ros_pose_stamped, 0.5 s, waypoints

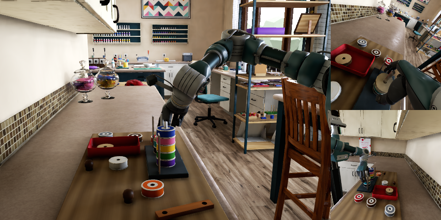R 569 -115 88, 26 8 -96, 29 -96 0, 69, tips 15 4 125, 24 88 126, 6 88 125, -10 40 66, -22 39 59. Base. Camera 373 745 366, 21 -95 -22, -98 -21 0
pose: {position: {x: 0.5690, y: -0.1145, z: 0.0877}, orientation: {x: -0.980, y: -0.143, z: -0.137, w: 0.022}}
gripper: {position: 0.0689}
thumb: {thumb_x: 0.0151, thumb_y: 0.0044, thumb_z: 0.1245}
index: {index_x: 0.0238, index_y: 0.0884, index_z: 0.1259}
middle: {middle_x: 0.0063, middle_y: 0.0884, middle_z: 0.1254}
ring: {ring_x: -0.0101, ring_y: 0.0400, ring_z: 0.0660}
little: {little_x: -0.0217, little_y: 0.0393, little_z: 0.0591}
base: {forward: 0.0000, left: 0.0000, turn_left: 0.000}

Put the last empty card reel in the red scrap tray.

pose: {position: {x: 0.5691, y: -0.1145, z: 0.0879}, orientation: {x: -0.980, y: -0.143, z: -0.137, w: 0.022}}
gripper: {position: 0.0575}
thumb: {thumb_x: 0.0152, thumb_y: 0.0108, thumb_z: 0.1245}
index: {index_x: 0.0237, index_y: 0.0843, index_z: 0.1259}
middle: {middle_x: 0.0063, middle_y: 0.0799, middle_z: 0.1254}
ring: {ring_x: -0.0101, ring_y: 0.0397, ring_z: 0.0654}
little: {little_x: -0.0215, little_y: 0.0393, little_z: 0.0591}
